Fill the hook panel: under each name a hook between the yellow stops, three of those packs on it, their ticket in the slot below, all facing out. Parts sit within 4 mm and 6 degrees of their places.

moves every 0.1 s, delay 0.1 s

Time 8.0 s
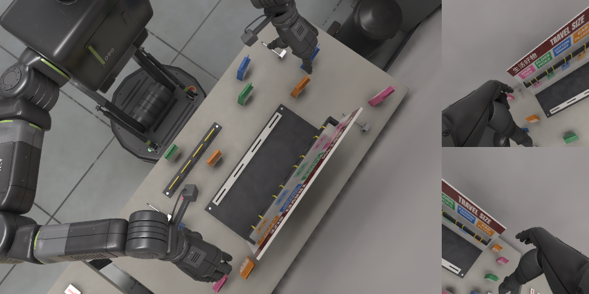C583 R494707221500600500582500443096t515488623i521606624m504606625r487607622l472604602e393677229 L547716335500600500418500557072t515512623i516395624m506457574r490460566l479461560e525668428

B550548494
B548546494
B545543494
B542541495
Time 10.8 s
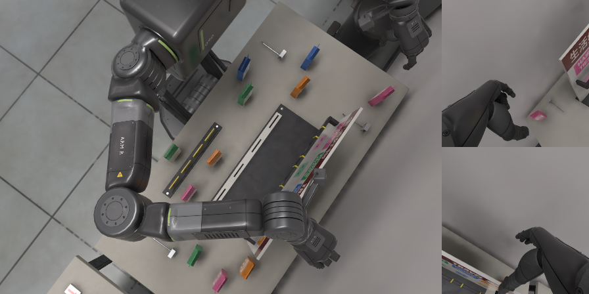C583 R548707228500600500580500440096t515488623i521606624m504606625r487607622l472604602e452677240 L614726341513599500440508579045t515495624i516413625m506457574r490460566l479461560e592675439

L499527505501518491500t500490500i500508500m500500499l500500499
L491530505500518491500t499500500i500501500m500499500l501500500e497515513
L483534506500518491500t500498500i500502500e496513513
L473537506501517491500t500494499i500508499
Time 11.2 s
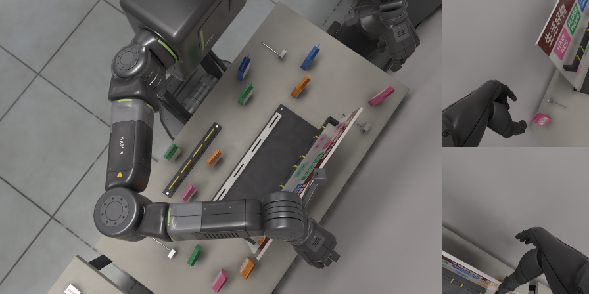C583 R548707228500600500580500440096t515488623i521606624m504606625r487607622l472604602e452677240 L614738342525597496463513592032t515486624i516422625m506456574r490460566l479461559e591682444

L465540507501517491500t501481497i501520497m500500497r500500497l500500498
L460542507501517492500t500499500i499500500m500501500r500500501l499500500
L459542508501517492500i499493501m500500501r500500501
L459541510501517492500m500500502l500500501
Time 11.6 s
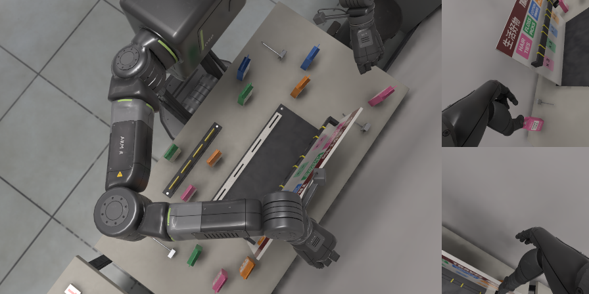C583 R548707228500600500580500440096t515488623i521606624m504606625r487607622l472604602e452677240 L600754345535593490488515598017t515476623i516431624m506457573r490460565l478461559e591689448

L459541513500517492500
L459540516500517492500
L459539520501517491500e494520509
L461538524501517491500
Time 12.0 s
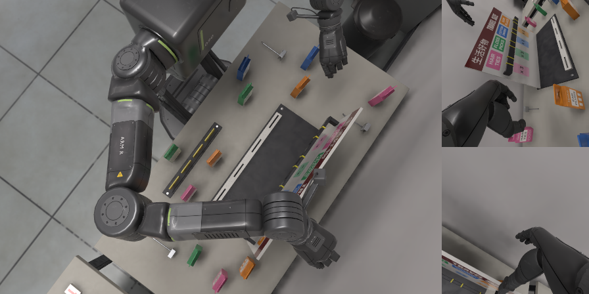C583 R548707228500600500580500440096t515488623i521606624m504606625r487607622l472604602e452677240 L584771350543589482514514598027t515482624i515424625m506456574r490460566l478461559e589699451

L462536527501517492500
L463535531501517492500
L464533534500516492500
L466532537500516492500
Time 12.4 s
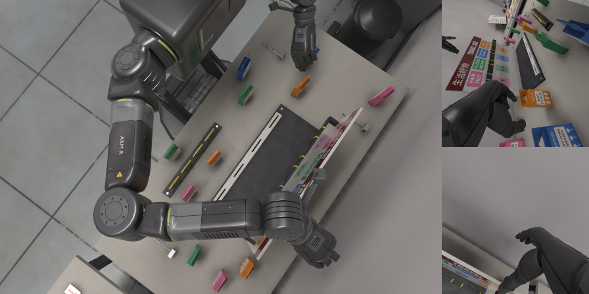C583 R548707228500600500580500440096t515488623i521606624m504606625r487607622l472604602e452677240 L568786361547584472538509592027t515482624i515424625m506456574r490460566l478461559e585707457

L468530539501516492500
L470528540501515492500e480505520
L472526539501514493500
L478520532501511495500
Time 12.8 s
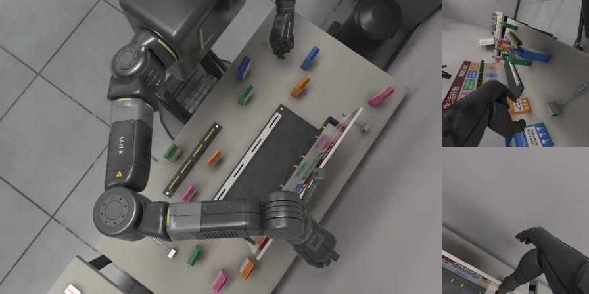C583 R548707228500600500580500440096t515488623i521606624m504606625r487607622l472604602e452677240 L556798377550578463557503582027t515482624i515424625m506456574r490460566l478461559e577710465

L486512521500508497500
L493505509500504498500
hold
hold
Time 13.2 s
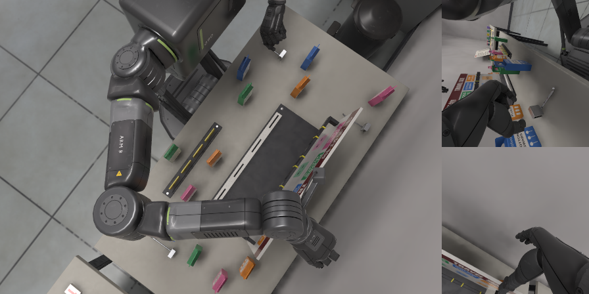C583 R548706228500600500580500440096t515488623i521606624m504606625r487607622l472604602e452677240 L550803384549576458565500576027t515482624i515424625m506456574r490460566l478461559e574710469

L500499500
hold
hold
L504510496500498500500
L509521492500496500500
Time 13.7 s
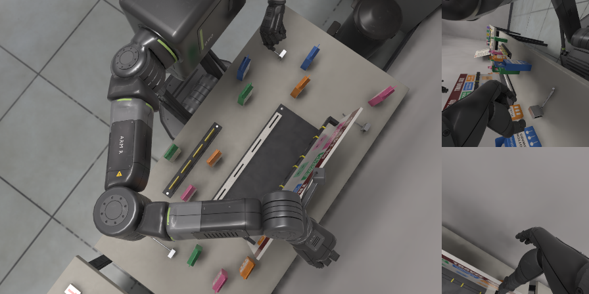C583 R548706228500600500580500440096t515488623i521606624m504606625r487607622l472604602e452677240 L550803384549576459564500577027t515482624i515424625m506456574r490460566l478461559e574710469

L512527489500496500500
L512526490500497500500t500496500i500503500
L509521493t500491500i500508500
L506514496t500488500i500512500
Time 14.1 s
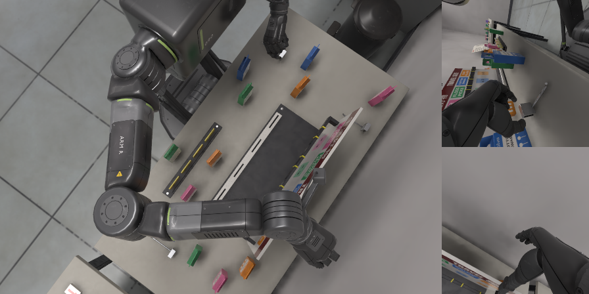C583 R548707228500600500580500440096t515488623i521606624m504606625r487607622l472604602e452677240 L555814380551576461561500580025t515481624i515425625m506456574r490460566l478461559e577718463

L503506498t500498500i500502500
Lt501493499i501507499m500500498r500500498l501500499
Lt501488497i502511497m500500497r500500497l501500497
Lt501489497m500500497
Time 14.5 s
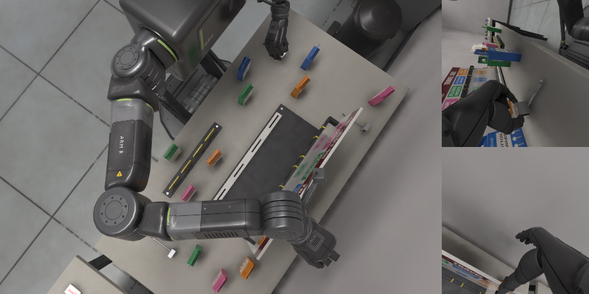C583 R548706228500600500580500440096t515488623i521606624m504606625r487607622l472604602e452677240 L556816379551576461560500580014t515473624i515432625m506456573r490460565l479461559e578721460

Lt501490498m500500497r500500497l501500497
Li501510498m500500497r500500497l501500498
Lt501490498m500500497l500500498
Lm500500497r500500497l500500498
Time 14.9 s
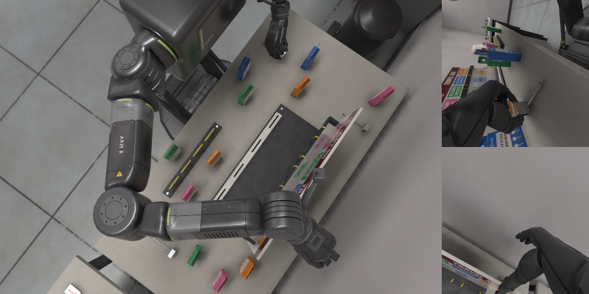C583 R548707228500600500580500440096t515488623i521606624m504606625r487607622l472604602e452677240 L556816379551576461561500580012t515472624i516434625m506456569r490460561l479461555e578721460

Lt501489497i501511497m500500497l500500498
Lm500500497r500499497l500499498
Lm500500497l500499498
Lt500488497i501512497m500500497r500499498
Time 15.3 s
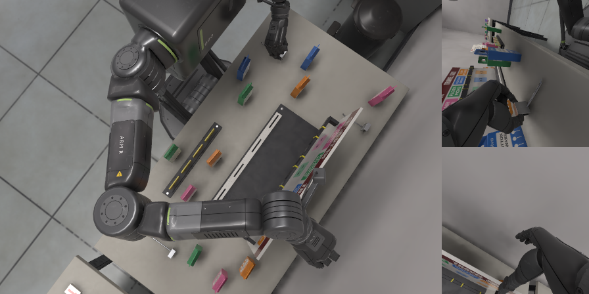C583 R548707228500600500580500440096t515488623i521606624m504606625r487607622l472604602e452677240 L556816379551576461561500580011t515471624i515434625m506456566r490460558l479460553e578721460

Lm500499498r500499498l500499499
Ll500499499
Lt501488497r499499499
L499492499t501487496i502513496r499498499
L499480497
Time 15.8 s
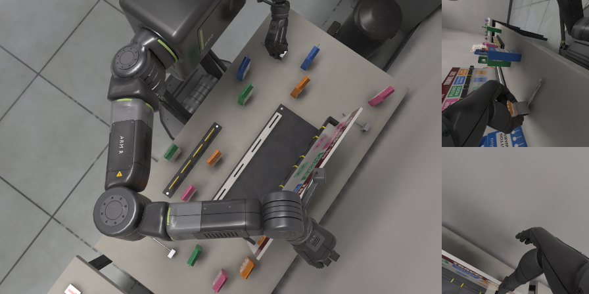C583 R548707228500600500580500440096t515488623i521606624m504606625r487607622l472604602e452677240 L556816379551576461561500580012t515471624i515434625m506455563r490458556l478459551e578721460

L500470486i502514496
L500466470e510492492
L500466457500500501500e518499478
L500465452501500501500
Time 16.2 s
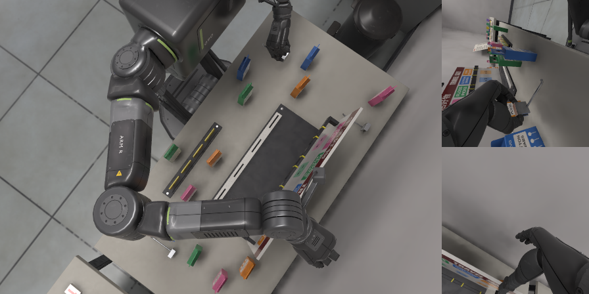C583 R548706228500600500580500440096t515488623i521606624m504606625r487607622l472604602e452677240 L556805371551576461560500580011t515471624i515434625m506455563r490457556l478458551e579717461

L503465453
L506462456501500501500
L512459461
L517457465501499501500e521473472
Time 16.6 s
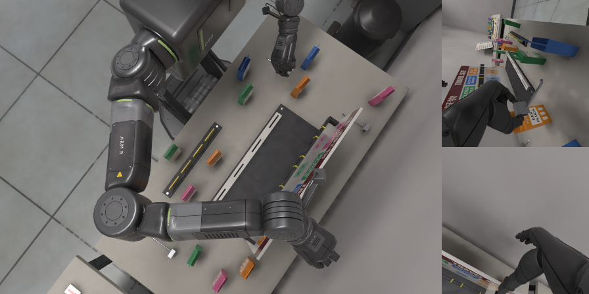C583 R548707228500600500580500440096t515488623i521606624m504606625r487607622l472604602e452677240 L558790353550578462560500580011t515471624i515434625m506455563r490457556l478458551e588716448

L521456469e518466475
L523455471e514461477
L523456470500500501500e511459478
L521457466500499502500e509460473
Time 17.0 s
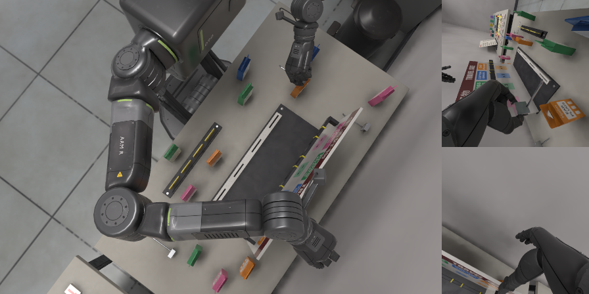C583 R548707228500600500580500440096t515488623i521606624m504606625r487607622l472604602e452677240 L567772340550578463560500580011t515471624i515434625m506455563r490457556l478458551e595704438

L516461460e509463464
L509466455501500501500e507468454
L502473450e506473448
L497479447e502480443
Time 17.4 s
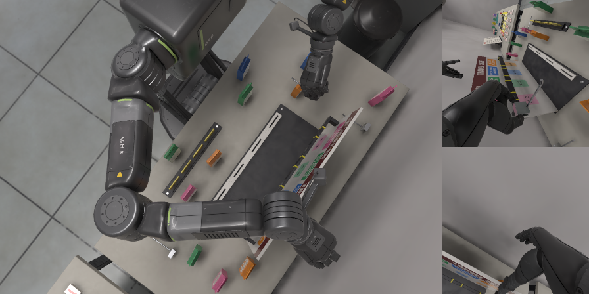C583 R548707228500600500580500440096t515488623i521606624m504606625r487607622l472604602e452677240 L573758322548580464560500580011t515471624i515434625m506455563r490457556l478458551e599688424

R499499501 L495485447500499500500
L496490448
L501496458
L506504474
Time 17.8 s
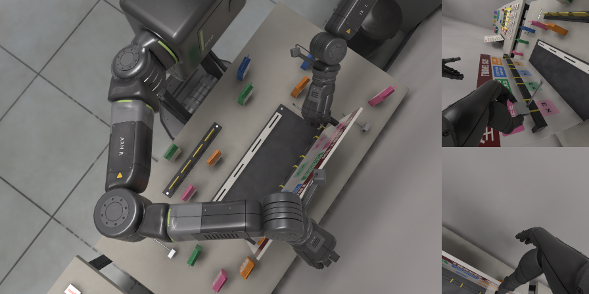C583 R548707227500600500580500440096t515488623i521606624m504606625r487607622l472604602e452677240 L571753301549580465559499581011t515471624i515434625m506455563r490457556l478458551e599681401

L508507490
L505504499499500501500
hold
L500499502
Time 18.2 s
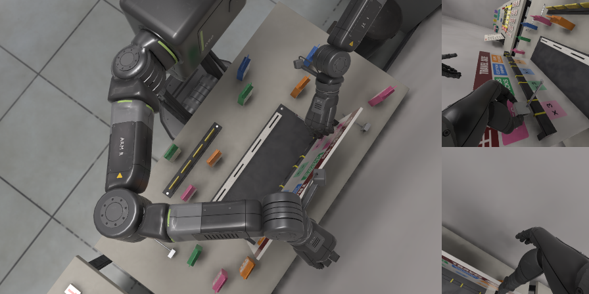C583 R548707228500600500580500440096t515488623i521606624m504606625r487607622l472604602e452677240 L574755296548580465559500581011t515471624i515434625m506455563r490457556l478458551e598682395

hold
hold
hold
L500499502
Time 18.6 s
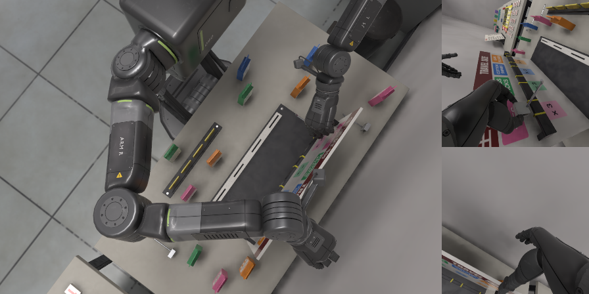C583 R548707227500600500580500440096t515488623i521606624m504606625r487607622l472604602e452677240 L574755296548580465559500581011t515471624i515434625m506455563r490457556l478458551e598683395

L500499503
hold
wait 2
L500500502
L500502502499501500500
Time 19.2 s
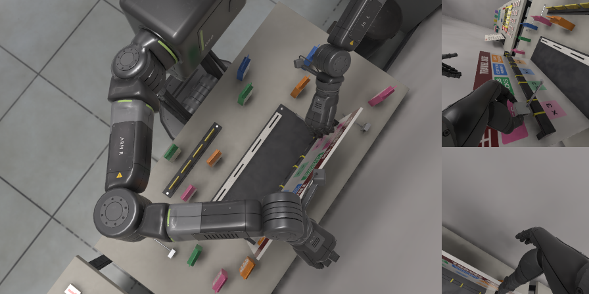C583 R548707228500600500580500440096t515488623i521606624m504606625r487607622l472604602e452677240 L574755296548580465559500581011t515471624i515434625m506455563r490457556l478458551e598683395

L500504503
L500505503
L499505502499500500500
L499505502
